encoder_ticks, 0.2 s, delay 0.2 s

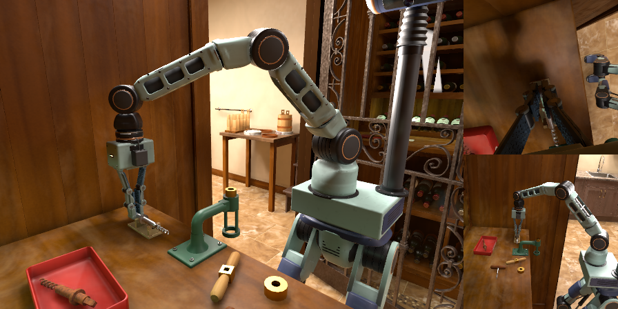R joints 18 40 -19 77 13 65 -131, 537 -290 40, 1 -1 -100, -100 -5 -1, 7. Torso joints 341. Base. Camera 821 349 338, -69 -69 -23, -71 71 0
2253,2501,1836,2926,2196,2783,557,7,341,0,0,2048

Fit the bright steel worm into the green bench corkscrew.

2215,2440,1818,2945,2155,2802,592,0,341,0,0,2048
